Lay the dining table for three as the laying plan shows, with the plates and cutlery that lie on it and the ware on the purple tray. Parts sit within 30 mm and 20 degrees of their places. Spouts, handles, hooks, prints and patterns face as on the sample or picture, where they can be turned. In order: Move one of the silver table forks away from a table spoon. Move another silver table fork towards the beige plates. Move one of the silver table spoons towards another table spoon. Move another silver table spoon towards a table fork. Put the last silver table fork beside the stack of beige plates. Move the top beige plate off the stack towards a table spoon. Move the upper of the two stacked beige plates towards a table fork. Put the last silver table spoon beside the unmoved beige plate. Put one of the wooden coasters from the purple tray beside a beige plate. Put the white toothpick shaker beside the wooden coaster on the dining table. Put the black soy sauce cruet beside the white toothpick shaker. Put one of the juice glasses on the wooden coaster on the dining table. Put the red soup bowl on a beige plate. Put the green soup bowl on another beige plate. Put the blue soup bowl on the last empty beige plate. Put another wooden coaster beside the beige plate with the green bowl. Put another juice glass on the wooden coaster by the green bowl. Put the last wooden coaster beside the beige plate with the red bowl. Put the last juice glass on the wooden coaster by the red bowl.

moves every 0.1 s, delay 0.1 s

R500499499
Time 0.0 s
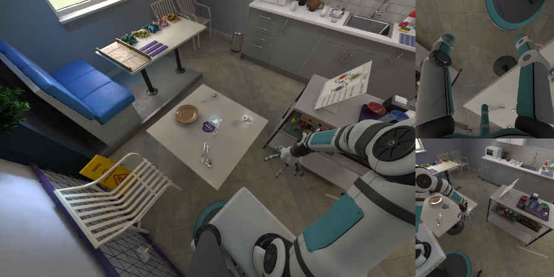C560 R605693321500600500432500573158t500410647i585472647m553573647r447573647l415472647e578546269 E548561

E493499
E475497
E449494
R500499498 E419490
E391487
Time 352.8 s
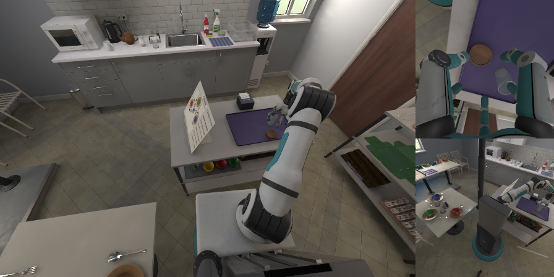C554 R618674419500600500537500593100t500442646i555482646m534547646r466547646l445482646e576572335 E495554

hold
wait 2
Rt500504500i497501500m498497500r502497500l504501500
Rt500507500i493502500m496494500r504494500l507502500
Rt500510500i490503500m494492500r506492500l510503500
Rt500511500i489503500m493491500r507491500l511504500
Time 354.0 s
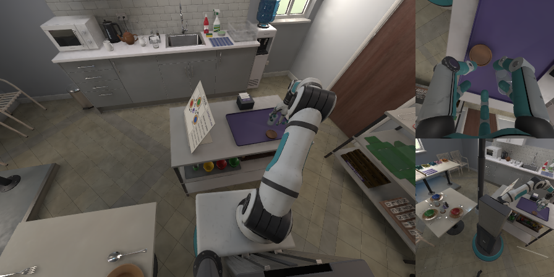C554 R618674418500600500537500593056t500465647i535489647m522530647r479529647l465489646e576571335 E495554

Rt500511500i488504500m493491500r507491500l511503500
Rt500503500i494502500m497496500r503496500l506502500
Rt500504499i494502498m496495498r504494498l506502498
Rt500501500i498501500m499499500r501498500l501501500
Rt500504500i496501500m498497500r502497500l503501500
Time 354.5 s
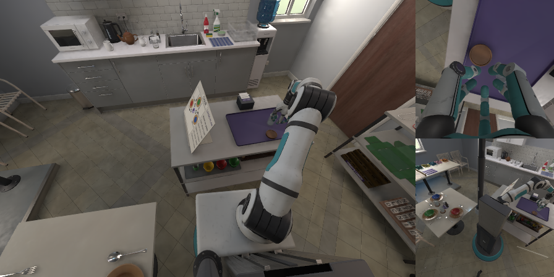C554 R618674418500600500537500593032t500476646i523493646m514520646r486519646l477492646e576571335 E495554

Rt500502499i497501499m498497499r502498499l503501499
Rt500506497i491503496m494492496r506492496l509503496
Rt500501500i499500500m499499500r500499500l501500500
Rt500501500i499500500m500499500r501499500l501500500
Rt500503499i495502498m497496498r503496498l504501498
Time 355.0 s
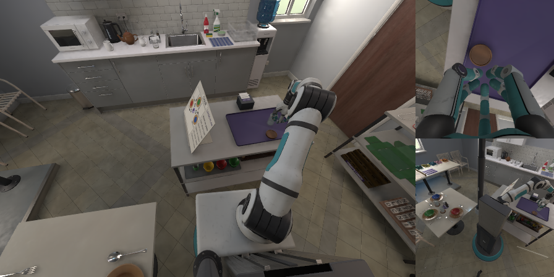C554 R618674418500600500537500593022t500480645i517494645m511515645r489515645l482494645e576571335 E495554

Rt500498501i502499501m502502501r499502501l497499501
R500504498500501500500t500501500i498501499m499498499r501498499l501501500
R500513496500502500500t500498502i505499503m503504503r497504503l496499503
R501524493501502500500t500500501i501500501m500501501r500501501l499500501
R502533491501503500500t500499501i503499502m502502502r498503502l498499502
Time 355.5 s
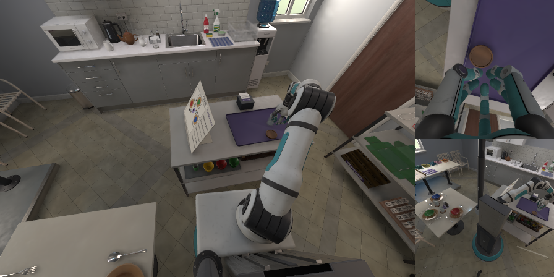C554 R618678418500600500538500592023t500480646i518494646m511515646r489515646l481494646e576572335 E495554

R502538491500504500500m501501501l499500501
R501540492500504500500t500499500
R500537494
R500531496
R500524498
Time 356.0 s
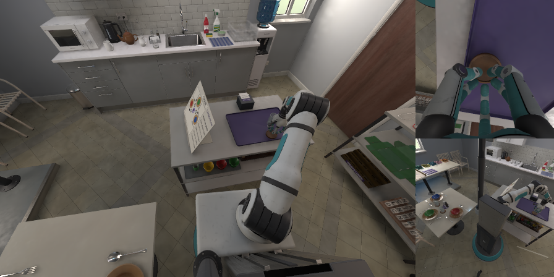C554 R619699414500600500543500590026t500479646i520494647m512517647r488517647l480494647e579580338 E495554

R500517499
R499509499
hold
R499501499
hold
Rm500501500
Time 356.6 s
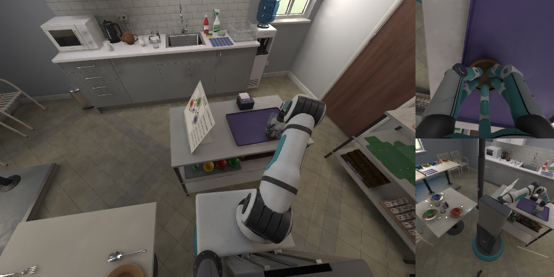C554 R619706414500600500543500590026t500479646i519494647m512516647r488517647l480494647e580584340 E495554

R499501501i501500500
R498501505r499501500l501500500
R497501508
R497501508
R498497506
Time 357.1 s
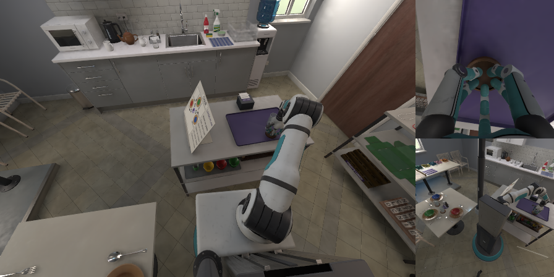C554 R619706417500600500543500590026t500479646i519494646m512517646r488517646l481494646e580586341 E495554

R498489503l499500500
R499483499
R500481495
R500485494r501500500
R500492497
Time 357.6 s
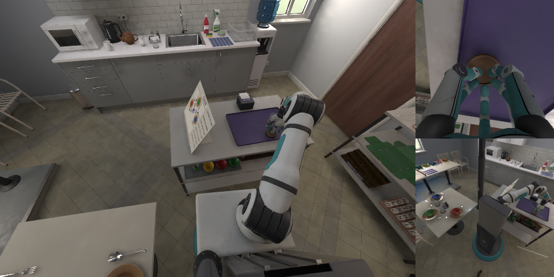C554 R618700417500600500543500590027t500479646i520494647m512517647r487517647l480494646e579583340 E495554

hold
hold
hold
Rt500496500i504499500m502503500r498503500l496499500
Rt500493500i507498500m504506500r495506500l493498500
Rt500490500i509497500m506508500r494508500l490497500
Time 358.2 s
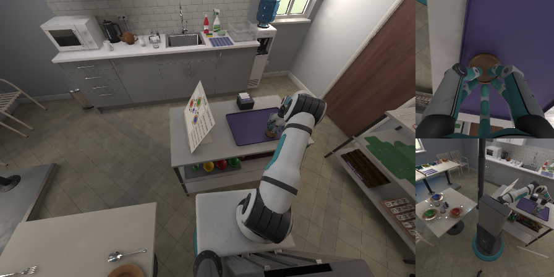C554 R618699417500600500543500590027t500479646i520494647m512517647r488517647l480494646e579582339 E495554

Rt500489500i511496500m507509500r493509500l489496500
Rt500489500i511496500m507510500r493509500l489496500
Rt500489500i511496500m507510500r493510500l489496500
Rt500489500i511496500m507510500r493510500l489496500
Rt500489500i511496500m507510500r493510500l488496500
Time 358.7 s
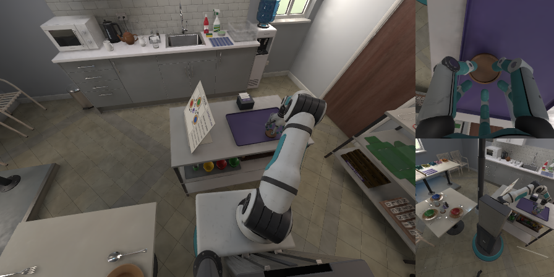C554 R618699417500600500543500590056t500463646i534489646m521529646r479529646l466489646e579582339 E495554

Rt500489500i512496500m507509500r493509500l488496500
Rt500490500i510497500m506508500r494508500l490497500
Ri507498500
Rt500497500
hold
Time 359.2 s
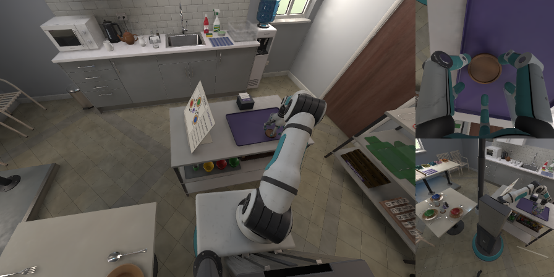C554 R618699417500600500543500590091t500446646i551483647m531543647r469543647l449483646e579582339 E495554

Rm501501500
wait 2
R499506499
R499514499
R499517498
R500515499
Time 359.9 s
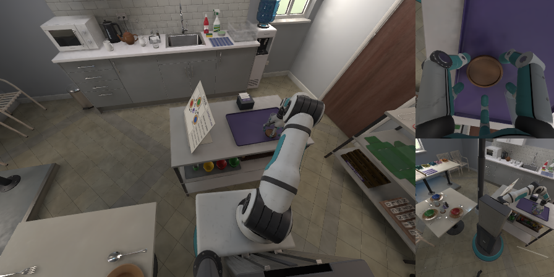C554 R618703417500600500543500590094t500445646i552483647m532544647r468544647l448483646e579584340 E495554

R500512499
R500508499
R499503499
hold
R499501499500501500500r499501500
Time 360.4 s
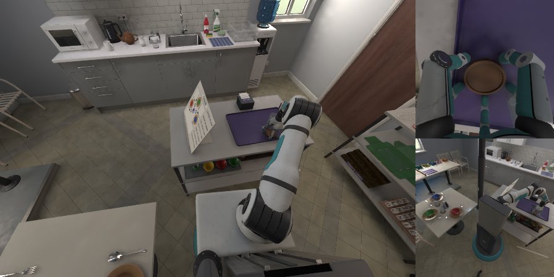C554 R618708417500600500543500590094t500445646i552483646m532544646r468544646l448483646e580588341 E495554

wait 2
Rt500502500i499501500m499499500r501499500l502500500
Rt500505500i495502500m497496500r503496500l505501500
Rt500508500i492503500m495493500r505493500l508502500
Rt500510500i489504500m493491500r507491500l511503500
Rt500511500i489504500m493490500r507490500l511504500
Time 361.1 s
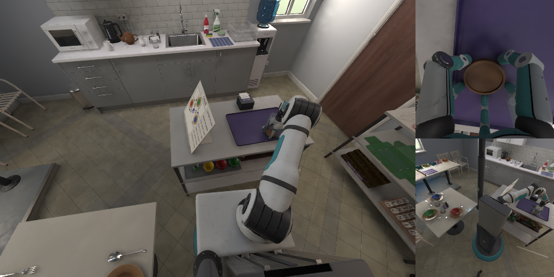C554 R618708417500600500544500590086t500450647i549484646m530541647r470541646l451484646e580588342 E495554

Rt500502500i489504500m499500500r502497500l511504500
Rt500503499i497501499m497496499r503496499l503501499
Rt500505498i494502498m495493498r505493498l506502498
R499500498
R499490498r505494498
R499478498
